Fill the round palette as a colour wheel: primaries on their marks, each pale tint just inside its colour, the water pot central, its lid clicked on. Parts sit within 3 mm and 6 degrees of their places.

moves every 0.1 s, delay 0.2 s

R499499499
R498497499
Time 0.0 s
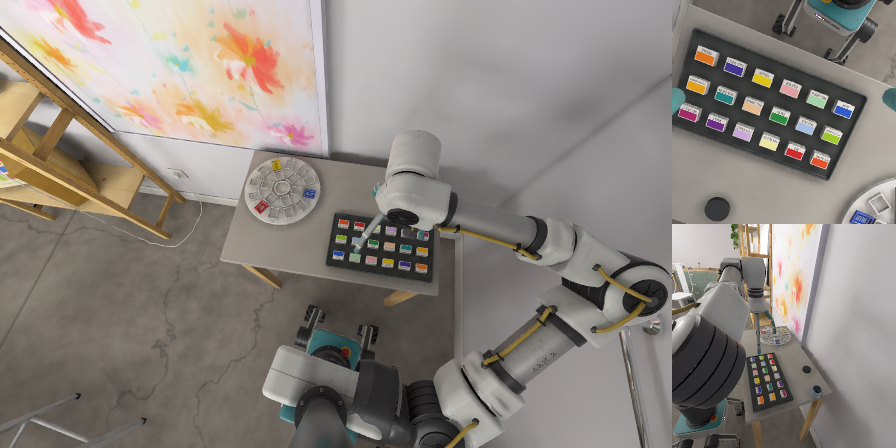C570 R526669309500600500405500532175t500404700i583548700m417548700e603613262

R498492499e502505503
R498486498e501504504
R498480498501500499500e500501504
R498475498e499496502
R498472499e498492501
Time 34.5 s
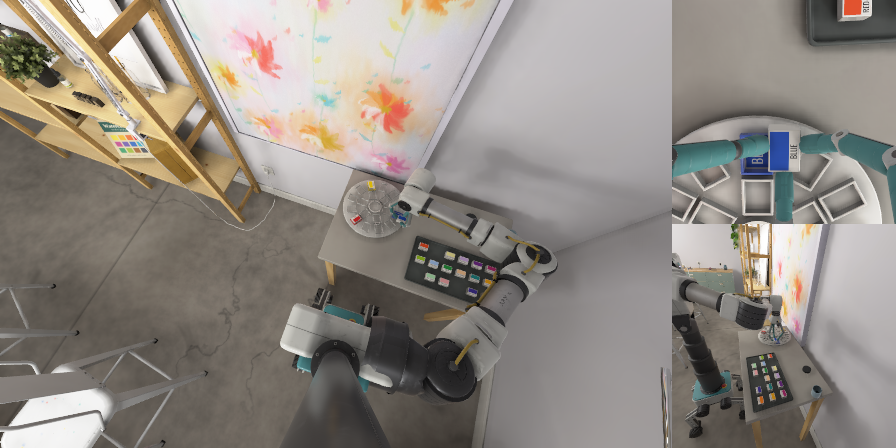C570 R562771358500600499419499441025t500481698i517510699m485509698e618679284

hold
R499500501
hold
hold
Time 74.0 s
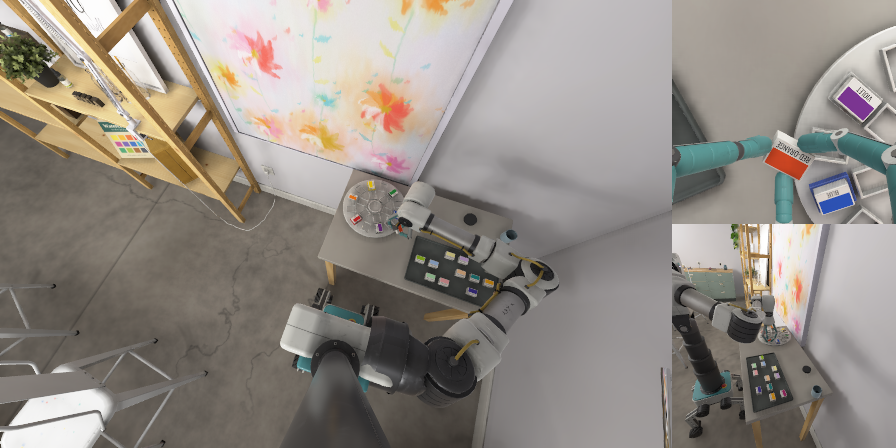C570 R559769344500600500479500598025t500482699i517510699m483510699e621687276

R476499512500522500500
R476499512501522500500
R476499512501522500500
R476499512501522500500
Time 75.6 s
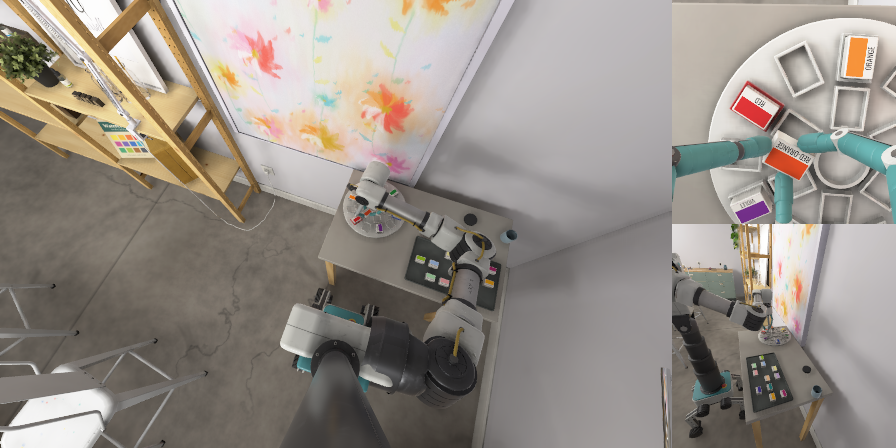C570 R526770363500600500579500561025t500482699i517510699m483510699e593698298

R476500512500522500500e476503511
R477501512500522500500e476502511
R478502511500522499500
R481503509501521499500
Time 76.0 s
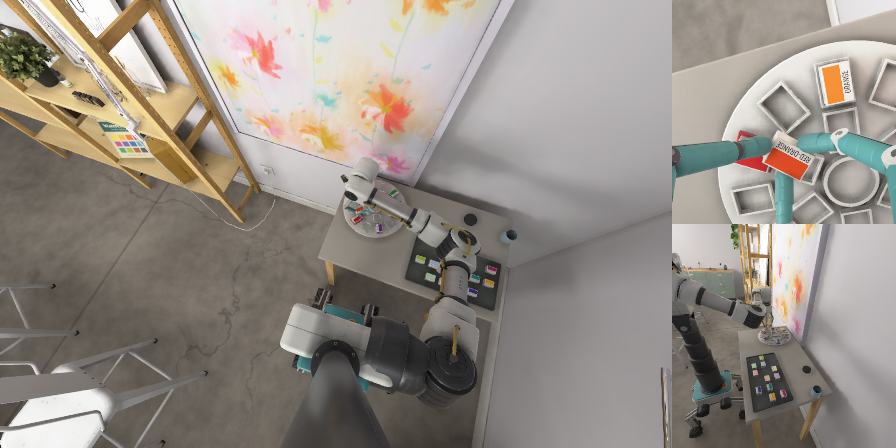C570 R518770367500600500593500537025t500482699i517510699m483510699e584701302

R485503507501517500500
R491503504501511500500
hold
R498500500500502500500
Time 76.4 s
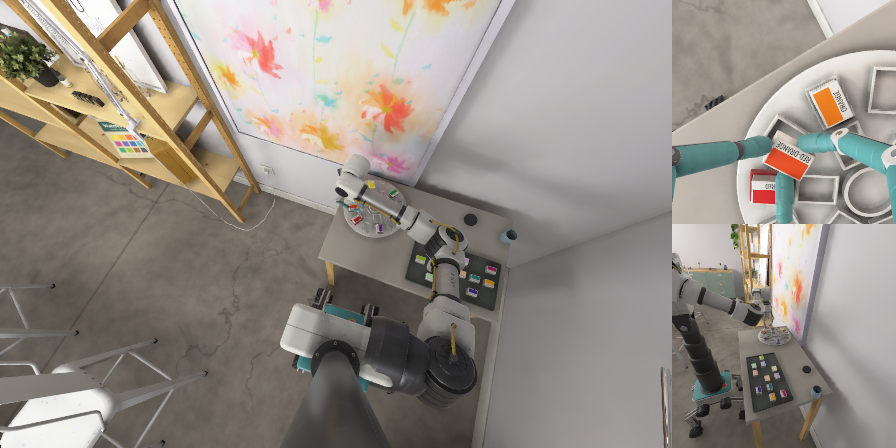C570 R512772371500600500599500513025t500482699i517510699m483510699e577702305

Ri485495495
hold
hold
R499504500500501500500
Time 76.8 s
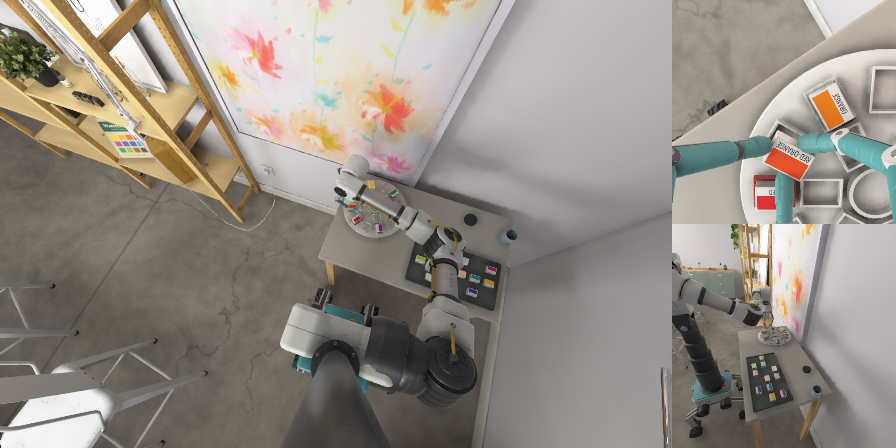C570 R512772371500600500600500510025t500482699i517510699m483510699e576703305

R499509500
R499512500
R499510499
R499508499
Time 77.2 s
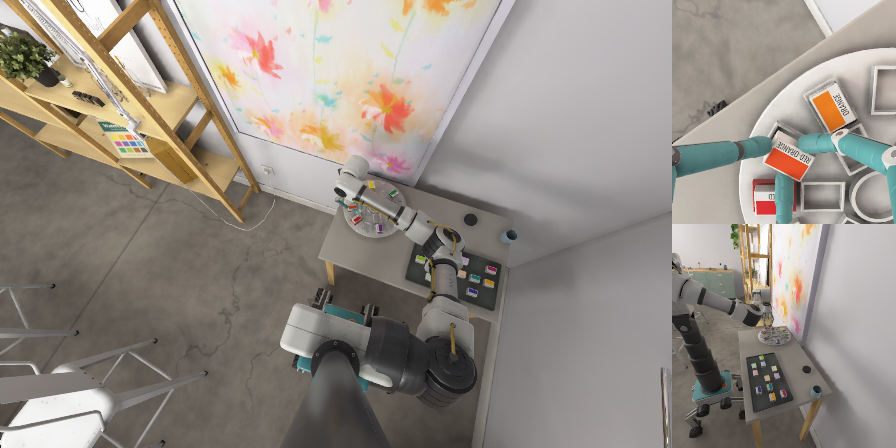C570 R512774371500600500600500509025t500483699i517510699m483510699e575703305

R499506499
hold
hold
hold
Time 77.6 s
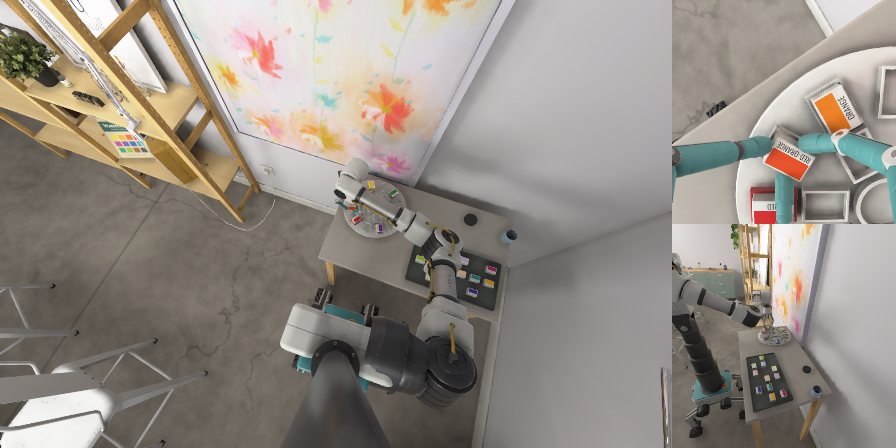C570 R512777371500600500600500509025t500483699i517510699m483510699e575705304

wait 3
R499500499
hold
hold
Rt500503499i493497498m508497498
Rt500499500i500500501m500500501
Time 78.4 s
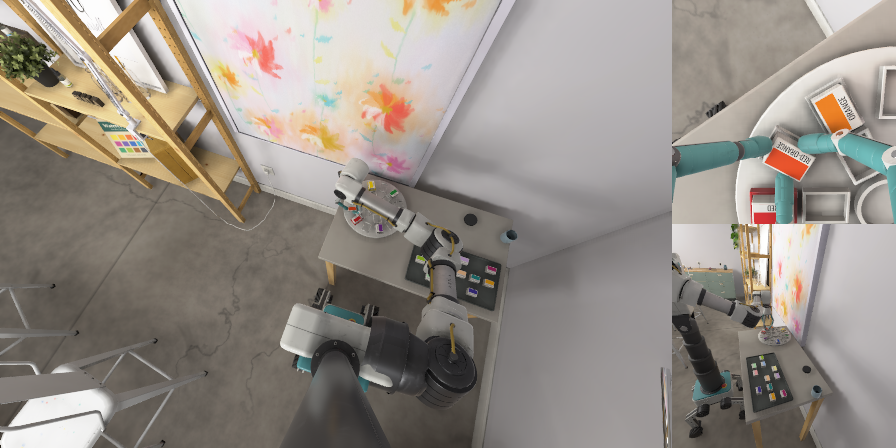C570 R512778371500600500600500509025t500483698i517510699m483510699e575705304

Ri501500500m499500500
Rt500499500i501501500m499501500
Rt500498500i502501500m499501499
Rt500498500i502502500m499501499
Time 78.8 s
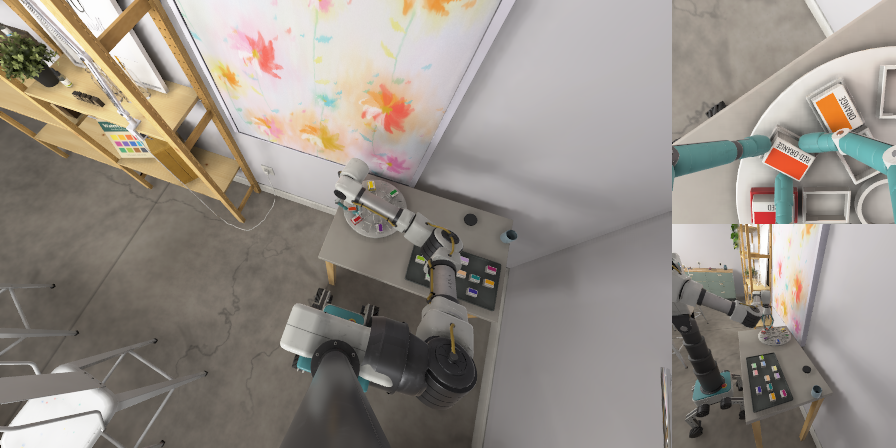C570 R512778371500600500600500509028t500481699i518510699m481511699e575705304

Rm499501500
Rt500498500
R499494499t500498500i501500500
R499486499t500498500m499500500
R504483497500501500500
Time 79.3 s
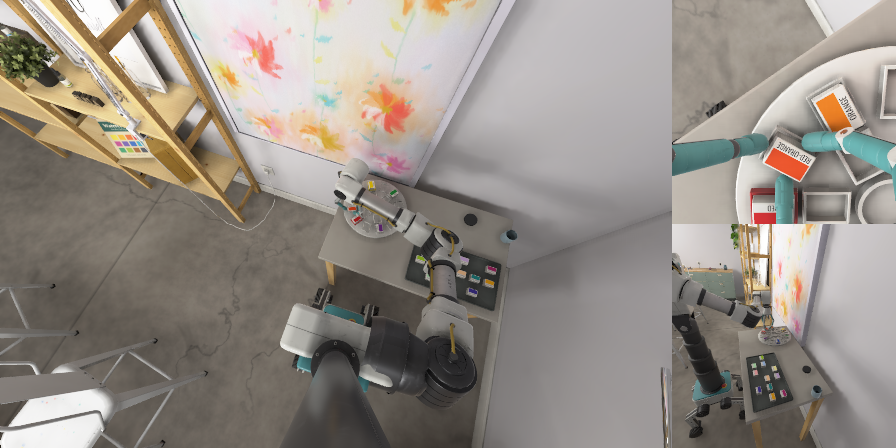C570 R512778371500600500600500509033t500478699i520512699m480512699e575705304

R512486492500502500500t500499501e516495497
R525492484500503500500e529499489
R540495475500504500500e541502479
R549497469500505500500e548504471
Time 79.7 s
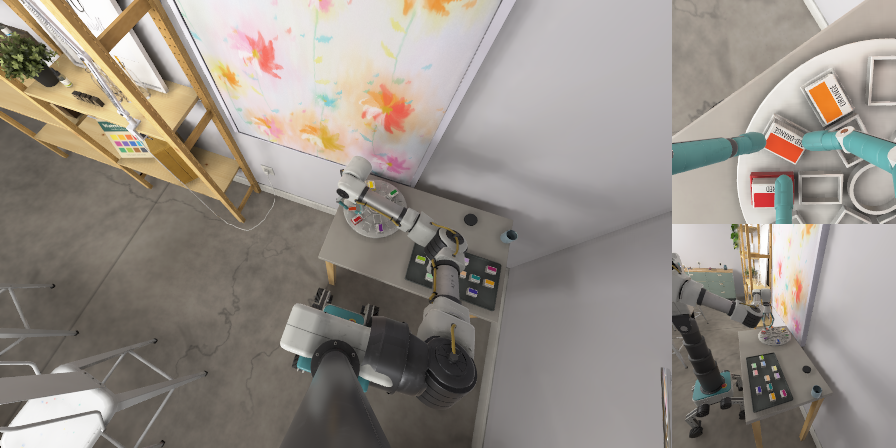C570 R515773369500600500600500508035t500476699i521512699m479512699e578704303

R554498467500505500500e550503466
R554499466500505500500e548501463
R554499466499505499500e547498461
R554499466499505499500
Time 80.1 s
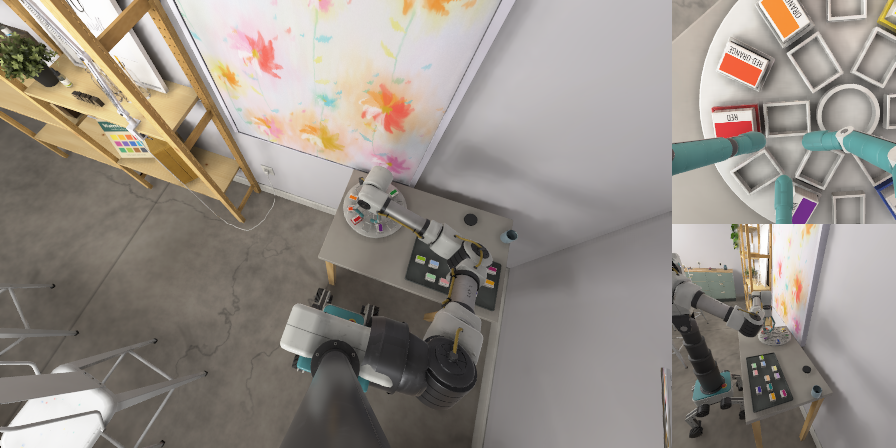C570 R532772359500600501600500502036t500476700i521512699m479512699e594705294

R554499467499505500500
R554499467499505500500
R554499467499505500500
R554499466500505499500e537485453
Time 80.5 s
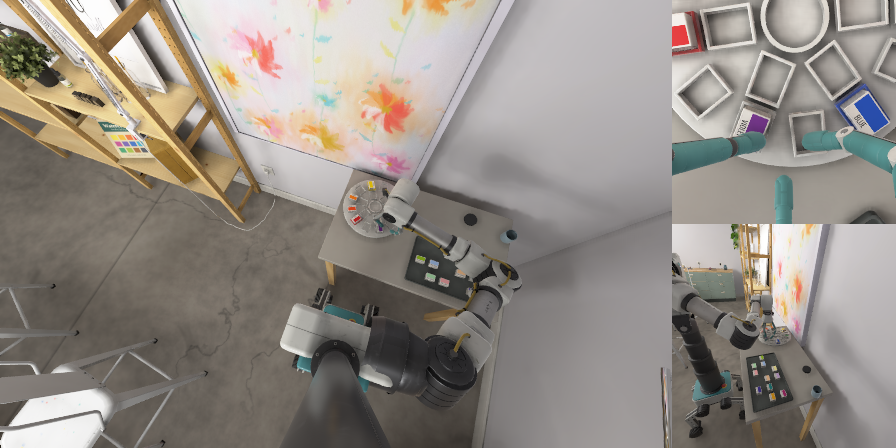C570 R552772346500600500600500495036t500476700i521512699m479512699e610704279

R554499466500505499500
R554499466500505500500
R554498467499505500500
R554498467499505500500
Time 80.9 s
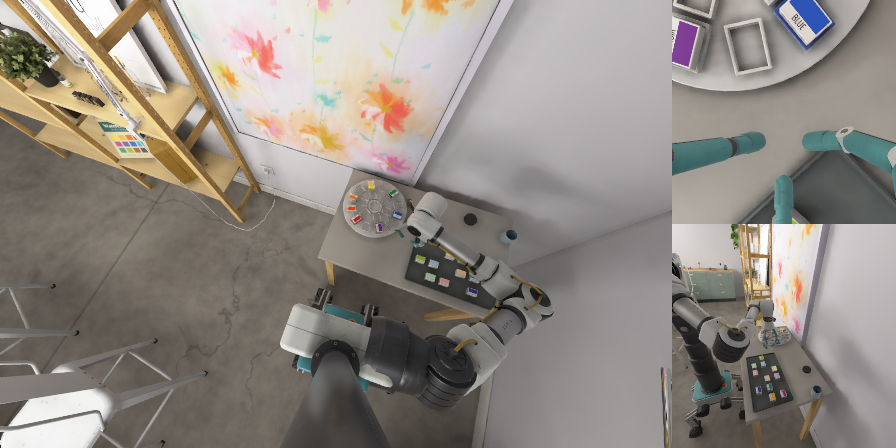C570 R572772334500600501599500489036t500476700i521512699m479512699e623699261

R554499467499505500500
R554499466500506499500
R554499466500506499500e517468452
R553498466500505500500
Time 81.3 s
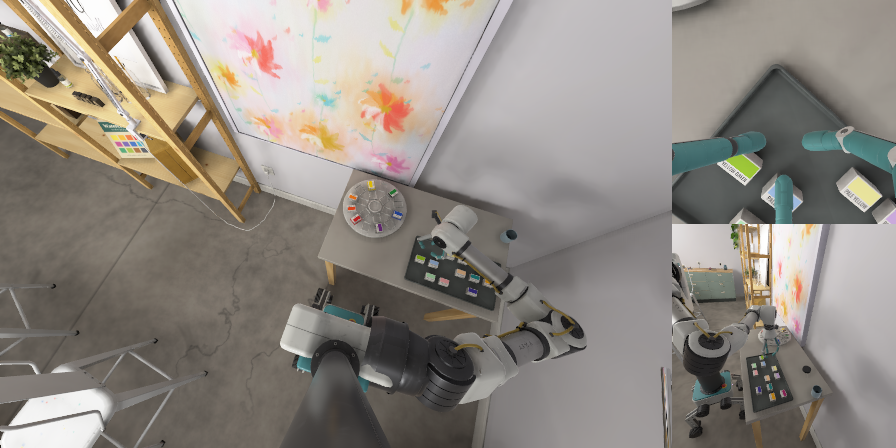C570 R592772322499600500598501482036t500476700i521512699m479512699e632692243

R554498467500505500500
R554499467500505500500
R554499467500505500500
R554499466500505500500
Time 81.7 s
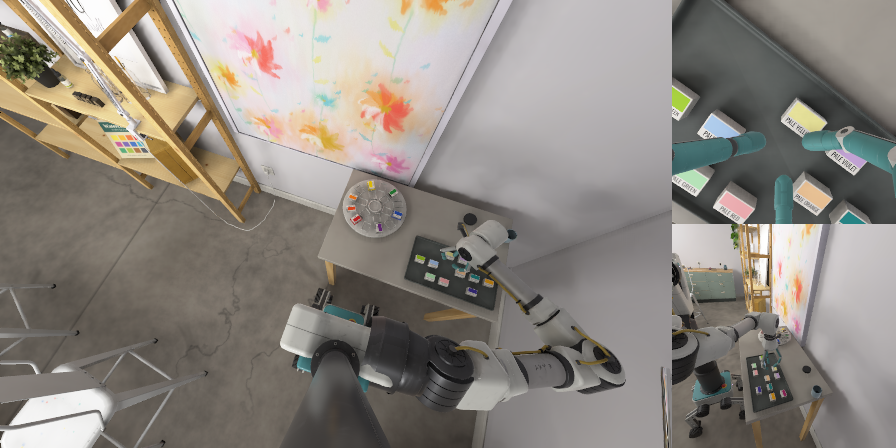C570 R612772310500600500597500476036t500476700i521512699m479512699e637681226

R554499466500505499500
R552501468500505499500
R547503471500505499500
R537505477499504500500
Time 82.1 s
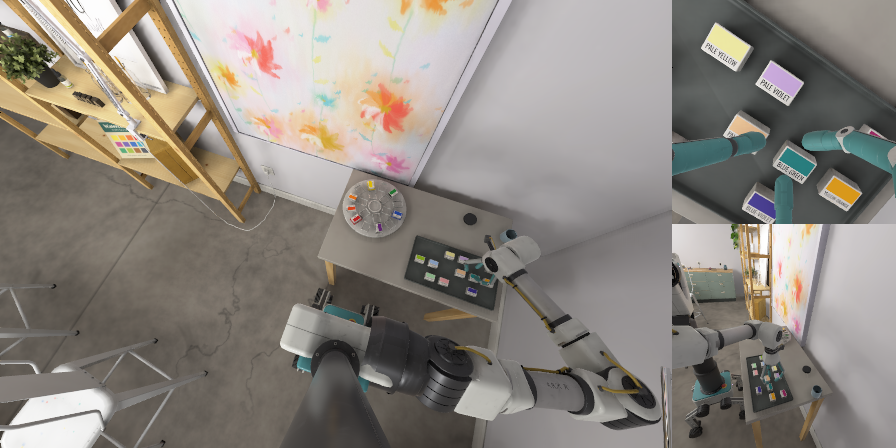C570 R632772298500600500595500470036t500476700i521512699m479512699e638670213

R525505484499503500500
R513504491500502500500
R505502495
hold
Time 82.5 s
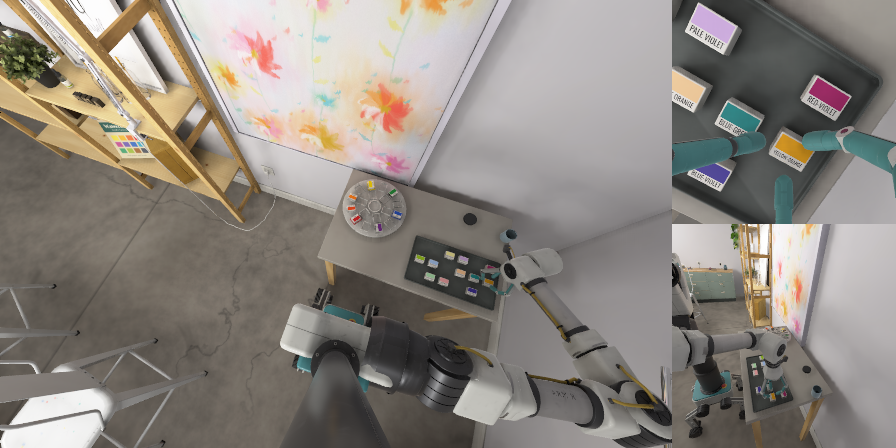C570 R645774291500600500594500465036t500476700i521512699m479512699e637664207

hold
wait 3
R498498500
hold
hold
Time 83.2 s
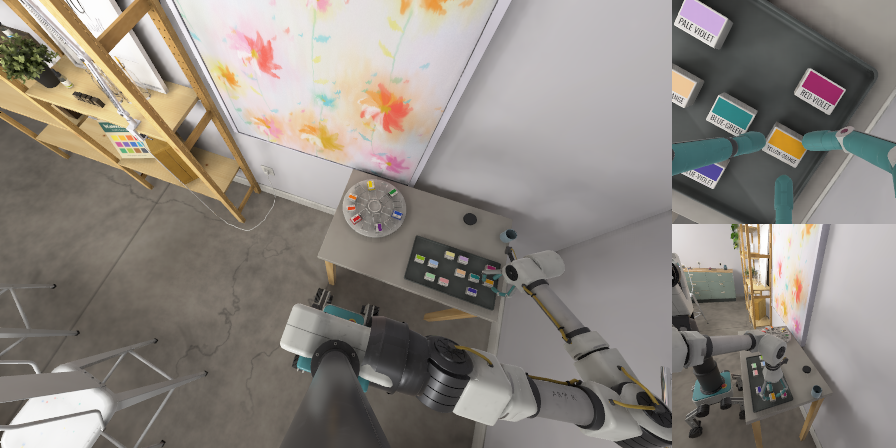C570 R646775290500600500593500465036t500476700i521512699m479512699e637663206

hold
R499504500
R499509501
R498512500
R499510500
R498506500
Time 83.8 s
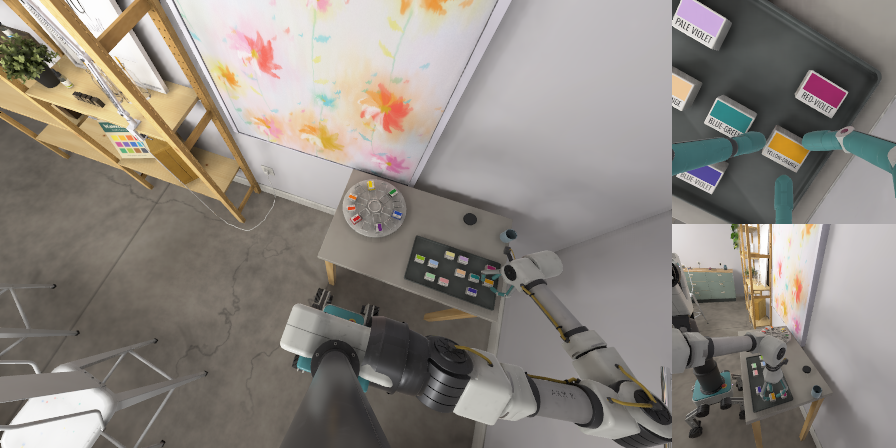C570 R646777290500600500594500465036t500476700i521512699m479512699e637664207

hold
hold
Rt500503500i498499501m502499501
R499498499t500506500i497498501m503498501
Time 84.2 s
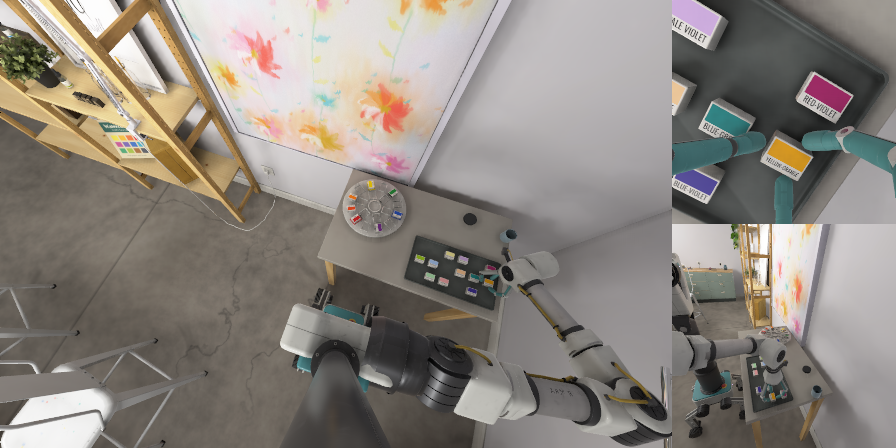C570 R645780291500600500593500465036t500476700i521512699m479512699e637666208

Ri496498500m504498500
Rt500504500i495497500m505497500
Rt500503498i495497498m505497498
Rt500507497i490494496m510494496
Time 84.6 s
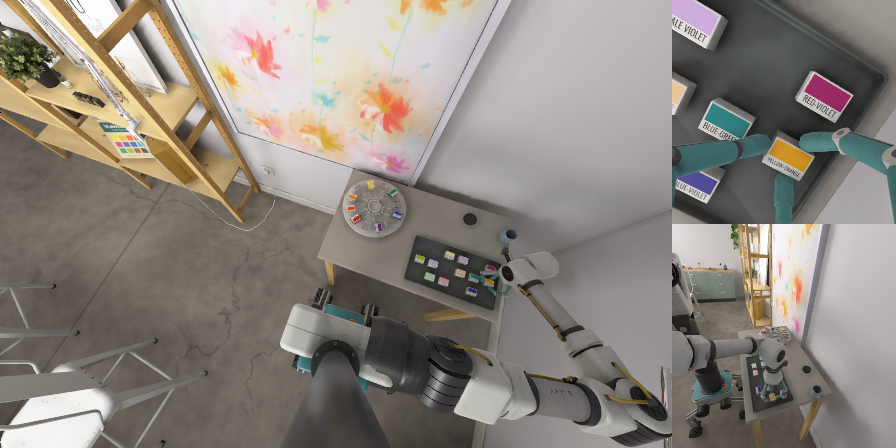C570 R645780290500600500593500465029t500481700i518511700m481511700e637666208

Rt500511496i485492494m515492494
hold
R499497500
R499490500
R498482501
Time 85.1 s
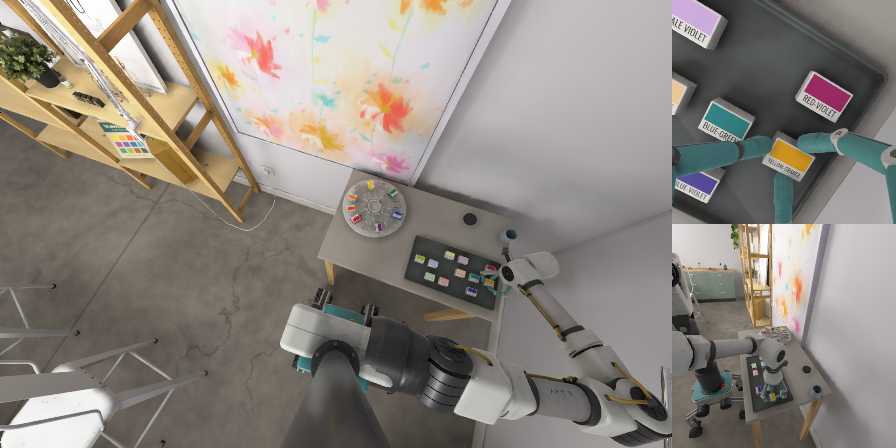C570 R645780290500600500593500465025t500483698i517509699m483509699e637666208

R492478505500496500500
R485478510500490500500
R475482519500484500500
R467486526500480500500
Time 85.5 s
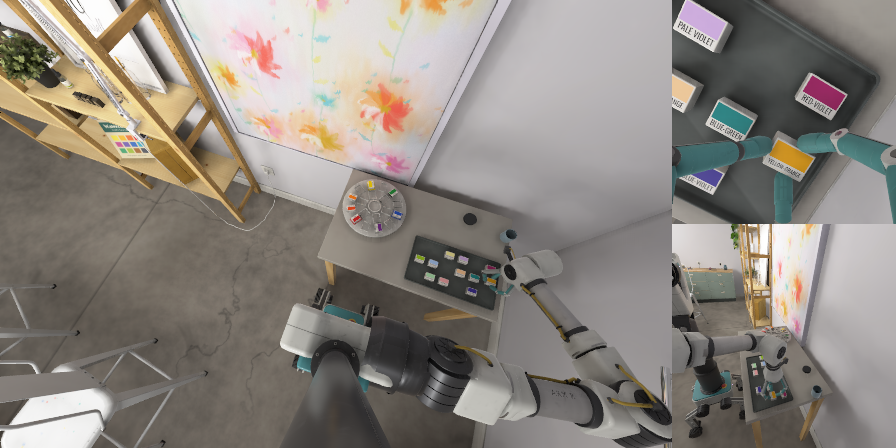C570 R645775291500600500594500466025t500483698i517509699m483509699e637664207

R461491531500478500500
R460495532500478500500
R460497532500478500500e500521530
R460497532500478500500
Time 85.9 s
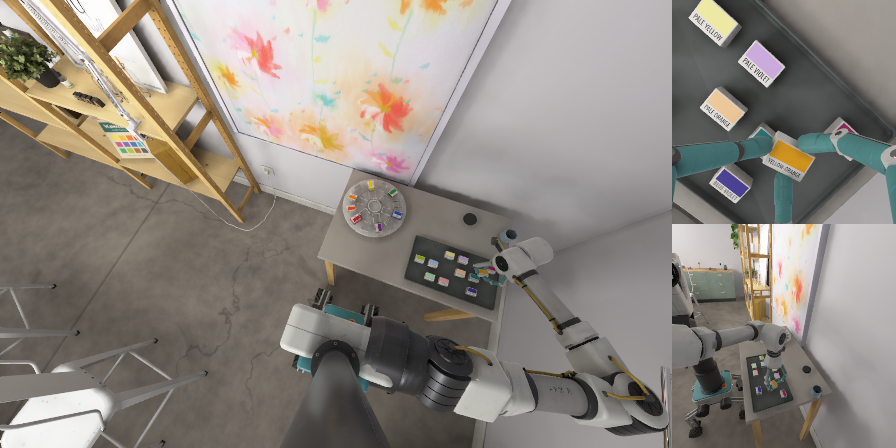C570 R635770300500600500599500488025t500483698i517509699m483509699e638668212

R460498532500477500500
R460499532500477500500
R460499532500478500500
R460498532500478500500
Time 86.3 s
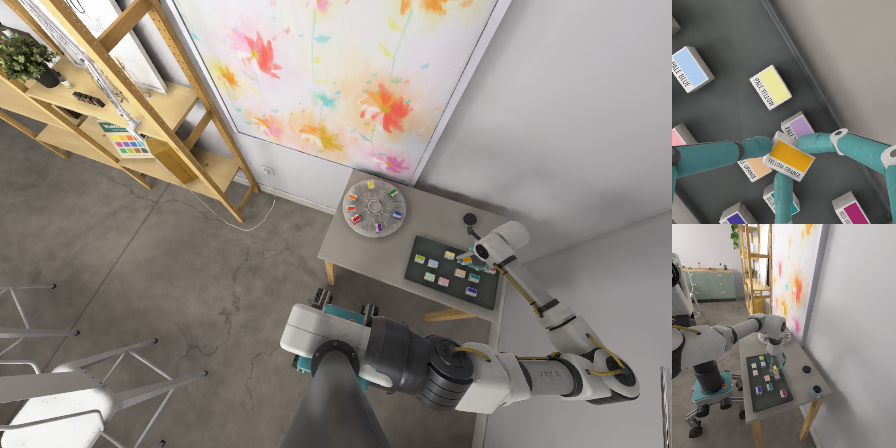C570 R621769312500600500599500516025t500483698i517509699m483509699e638677224

R460498532500478500500
R460499532500477500500
R460499532501478500500
R460499532501478500500e487512539
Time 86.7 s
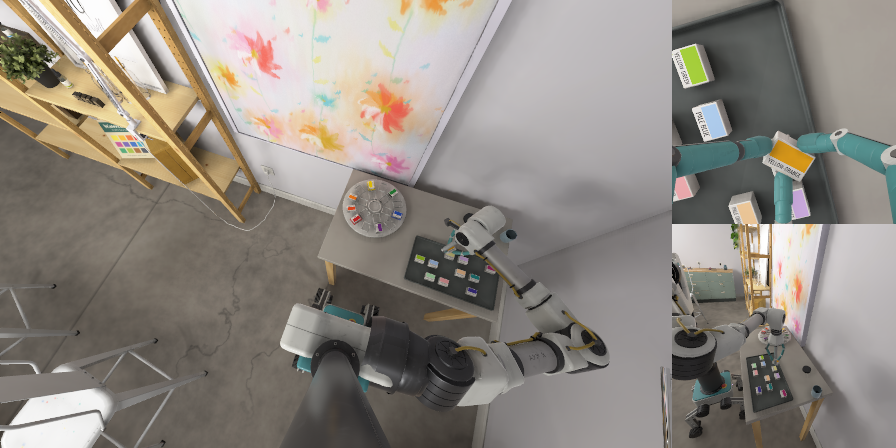C570 R607769323500600500590500543025t500483698i517509699m483509699e635685237

R460498532501478500500
R460498532500477500500
R460499532500477500500
R460499532500478499500
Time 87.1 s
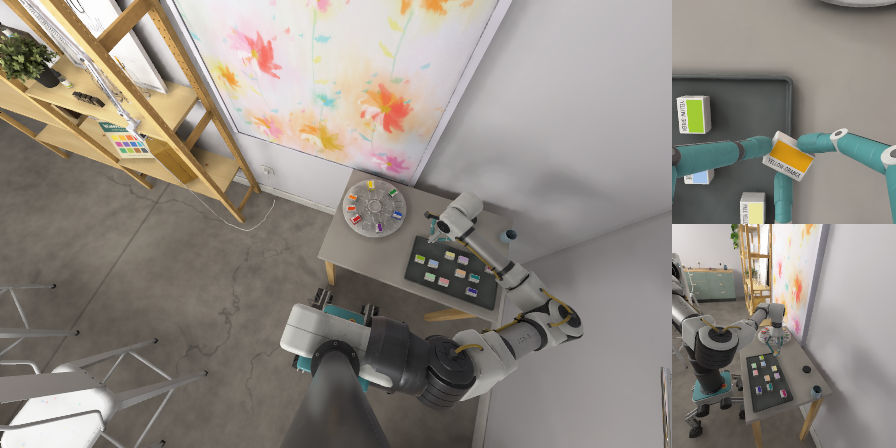C570 R593769336500600500574500567025t500483698i517509699m483509699e630691252

R460499532501478500500
R460498532501478500500
R460498531501478500500
R460498531500477500500t500509498m515494495e474499539
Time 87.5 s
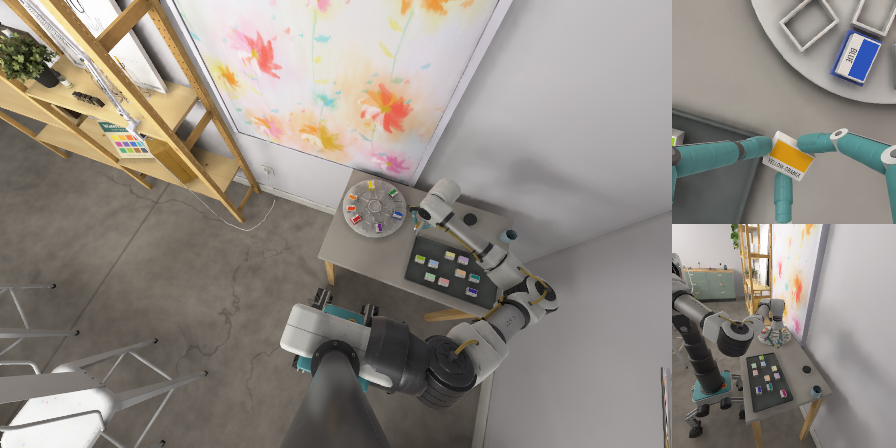C570 R578769347500600500552500585025t500483698i517509699m483509699e623694267

R460498532500477500500e473497538
R460499532501478500500
R460499532501478500500
R460499531501478500500
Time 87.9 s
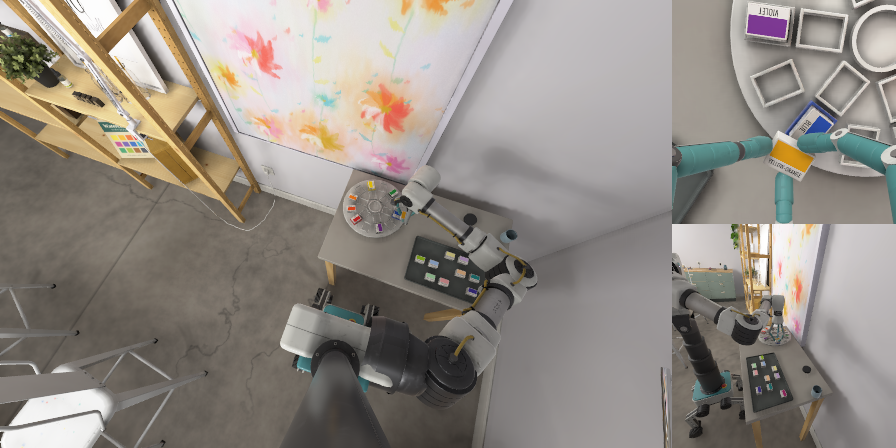C570 R565769359500600500526500597025t500483699i517509699m483510699e613695282

R460498532500477500500
R460499532500477500500t500508498i485494495m514493495
R460499532501478500500
R460499531501478500500
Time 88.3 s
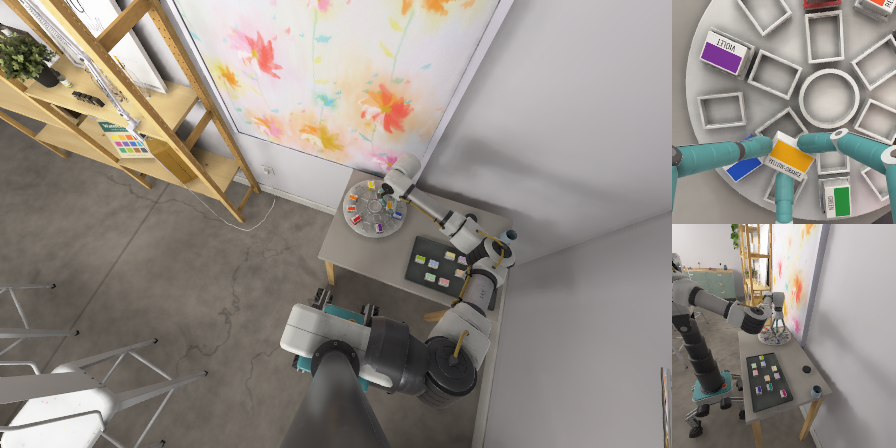C570 R551769371500600500498500600025t500483699i517509699m483510699e601694294

R460499531501478500500e457489530
R461500531501478500500
R464501530501478500500
R468503525501479500500
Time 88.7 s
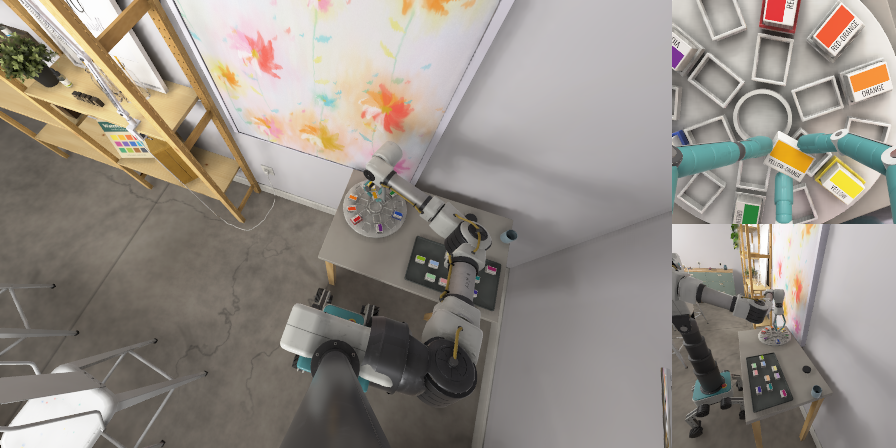C570 R537770383500600500469500595025t500483699i517510699m483510699e586692306

R477503518501483500500
R485504511501489500500
R493503504501494499500
R497501501
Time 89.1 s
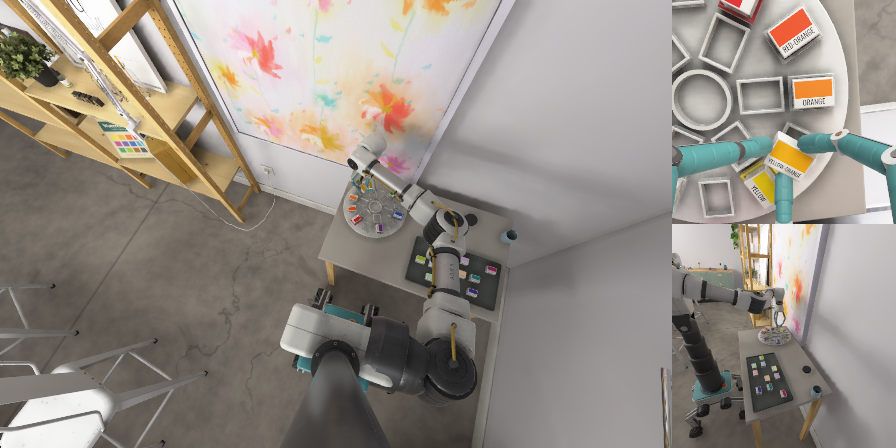C570 R526771392500600500446500584025t500483699i517510699m483510699e572689313

hold
hold
R499504499
R499508499
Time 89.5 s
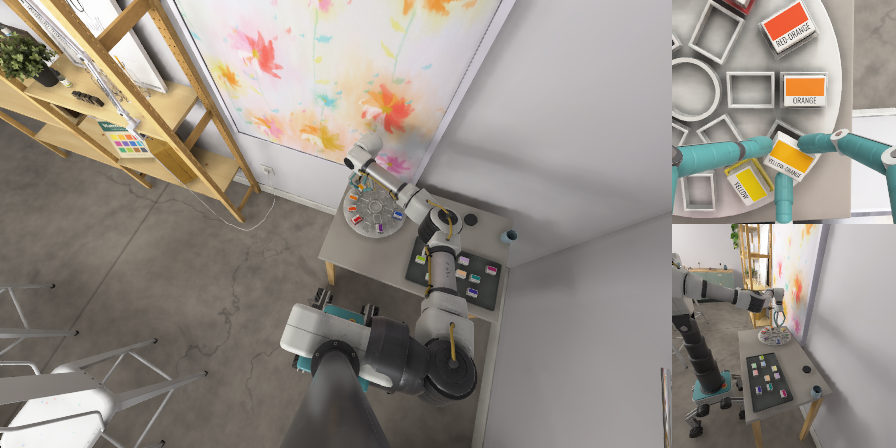C570 R524772394500600501441500581025t500483699i517510699m483510699e569689313

R499511499
R498510499
R499508499
R499506499
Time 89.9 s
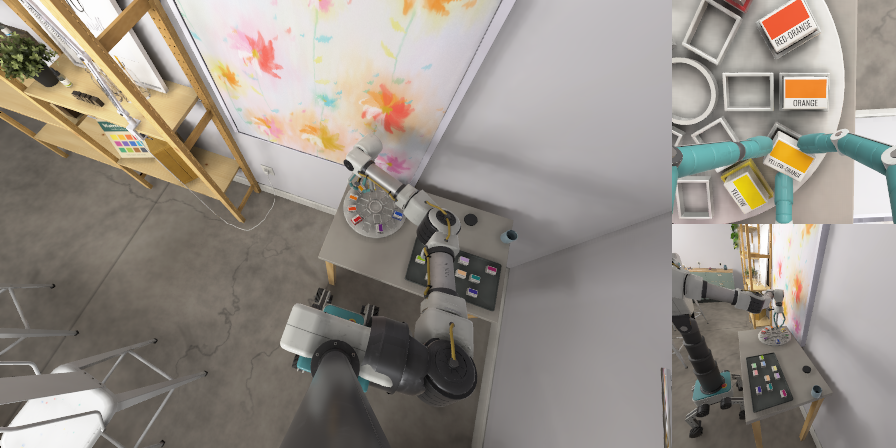C570 R524775394500600501442500581025t500483699i517510699m483510699e568690313

hold
hold
hold
hold
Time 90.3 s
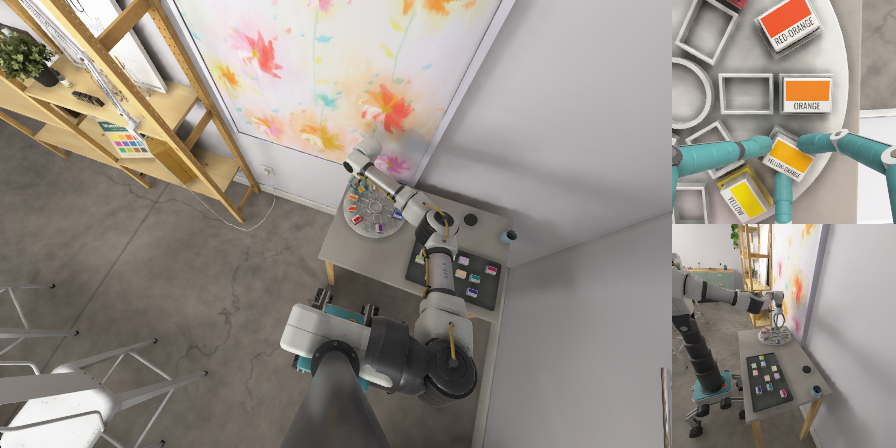C570 R524777394500600501442500581025t500483699i517509699m483509699e567691313

hold
R499499499499500500500
Rt500509497m515495495
hold
hold
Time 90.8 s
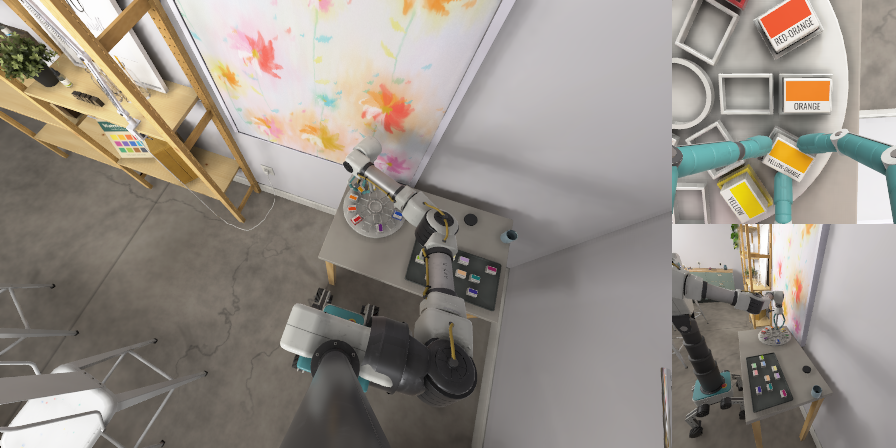C570 R524777394500600500442500581025t500483699i516510699m483509699e567691313

Rt500504499i493497498m508497498
R499500499t500499500i500499500m500499500
Ri501500500m499500500
Rt500498500i501501500m499501500
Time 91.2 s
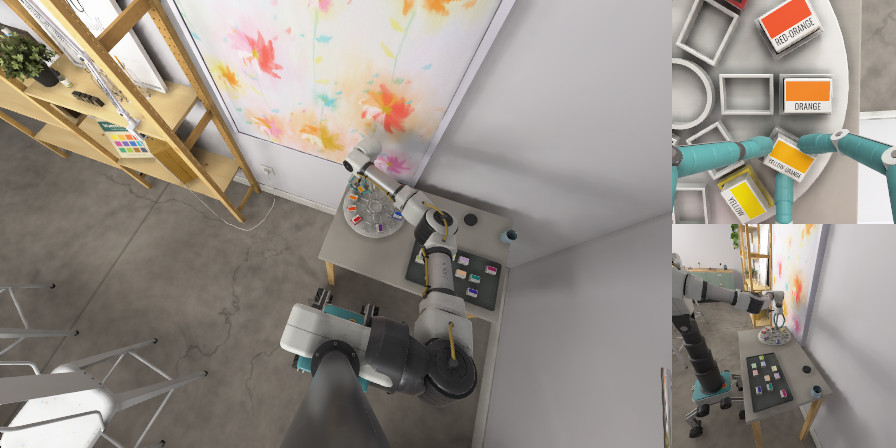C570 R524777394500600500442500581025t500483699i517510699m483510699e567691313

Rt500498500i501501500m498501500
Rt500497500i502501500m498501500
Ri502501500m498501500
R499498499t500497500m500501500
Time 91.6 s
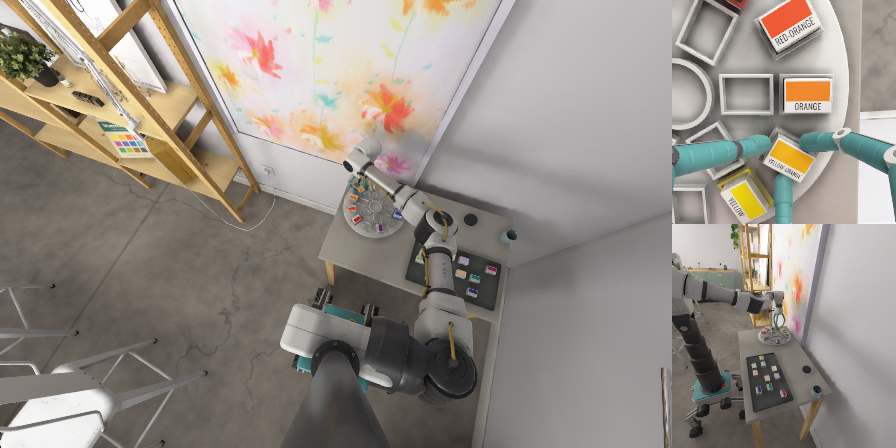C570 R524778394500600500442500581030t500480699i519511699m480511699e567691313

R499494499
R500486499t500498500
R503483495500501500500
R508485487500503500500
R517491475500505500500m499500500e538501487
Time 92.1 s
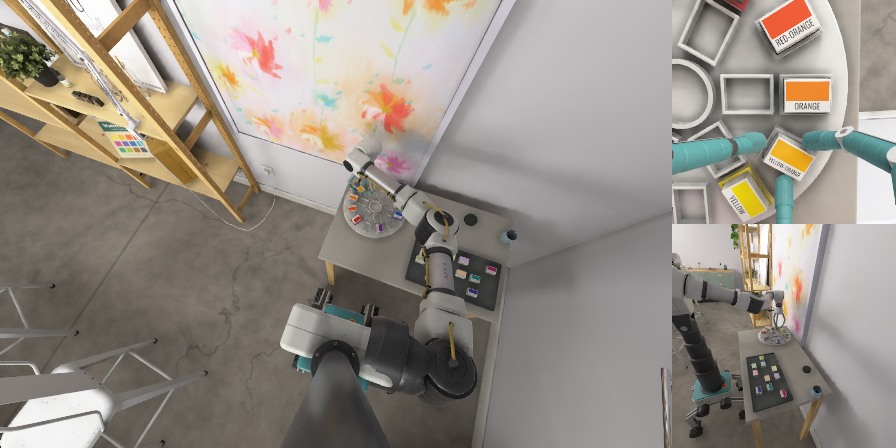C570 R524776394500600500442500581035t500476699i521512699m479512699e567691313

R527495462500507500500e552505478
R534497452500508500500e559507471
R536498448500508500500
R536499447499508500500
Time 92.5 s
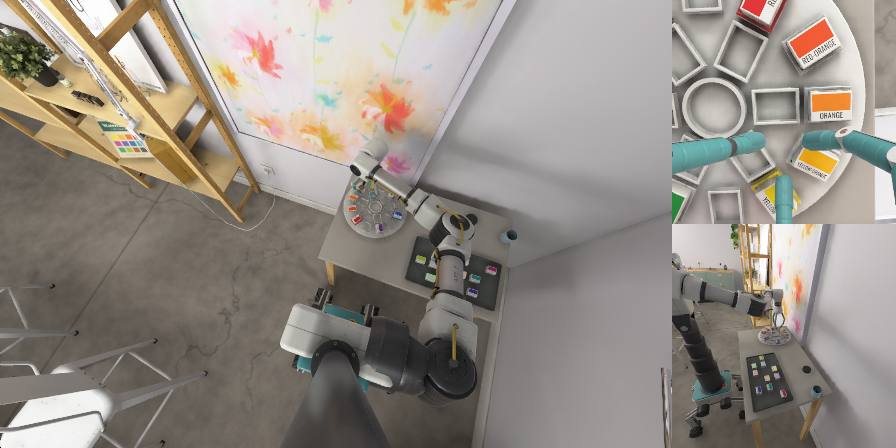C570 R530772386500600500446500584036t500476699i521512699m479512699e581691309

R536499448499508500500
R536499448499508500500
R536499448499508500500
R536499447499508500500e543498455
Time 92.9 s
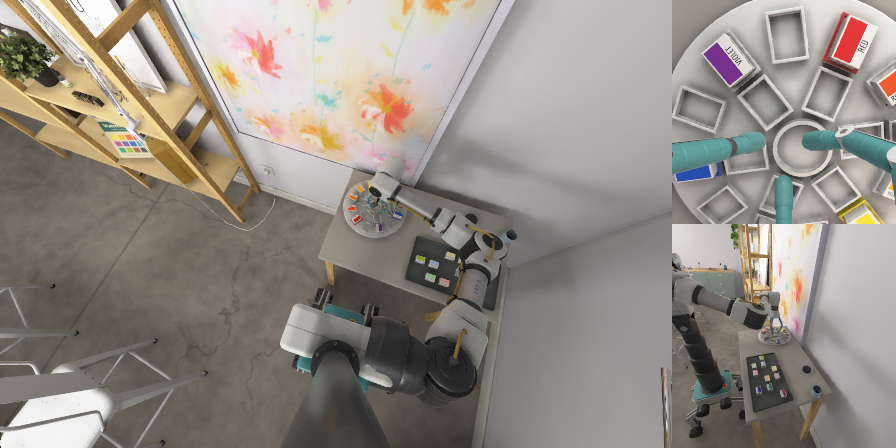C570 R543772367500600501455499589036t500476699i521512699m479512699e600694295

R536499448499508500500e541495453
R536500448499508500500
R536500448499508500500
R536500448499508500500
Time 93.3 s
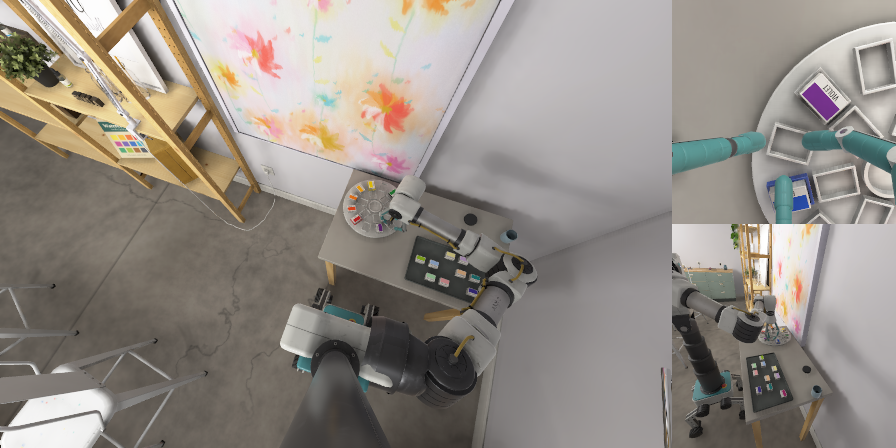C570 R556772349500600501464499593036t500476699i521512699m479512699e616694279

R536500448499508500500
R535501450500508500500
R532503454500508500500
R525505463500507500500
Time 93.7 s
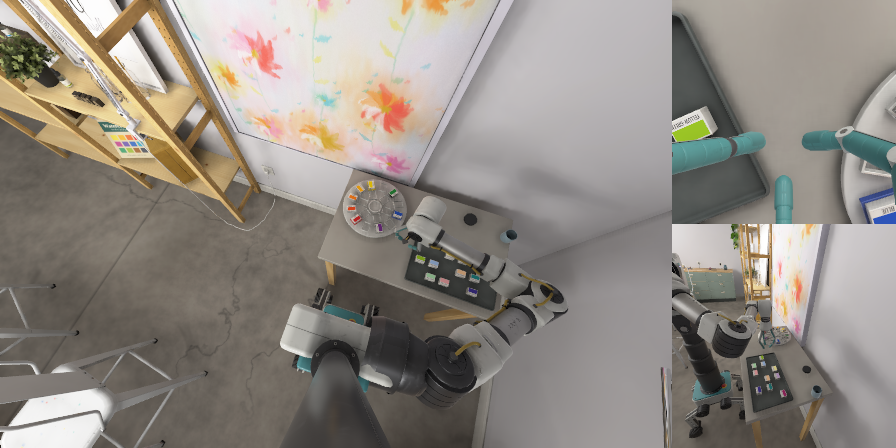C570 R570772330500600500474500597036t500476699i521512699m479512699e628691259

R516505476499505499500
R508504487499503499500
hold
R500500498
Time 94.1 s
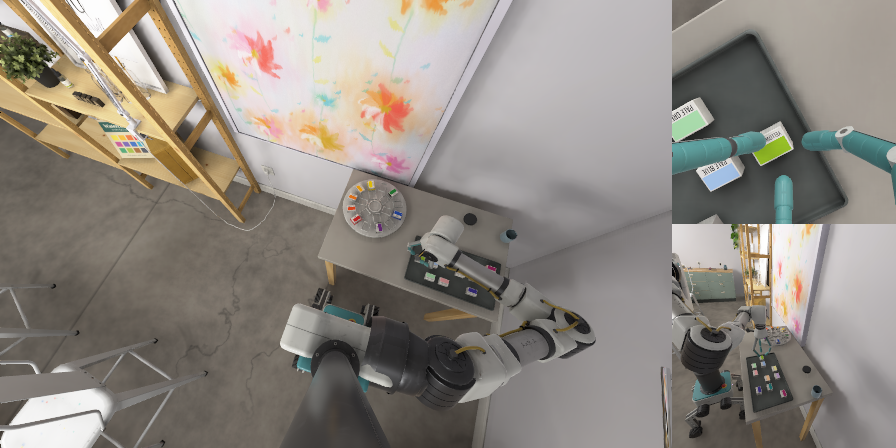C570 R579774316500600501483499599036t500476699i521512699m479512699e634687244

hold
hold
R498503500
R497507500
R497510500
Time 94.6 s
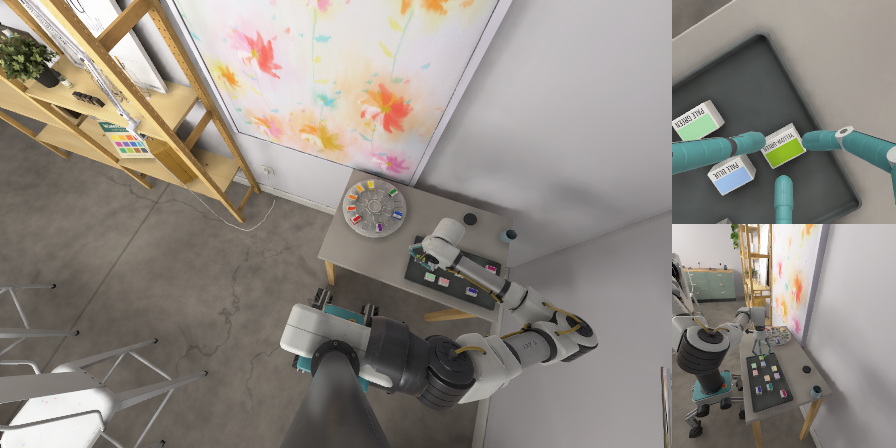C570 R581775315500600500484500599036t500476699i521512699m479512699e634687242

R498509500
R499507499
R499505499
R499503499
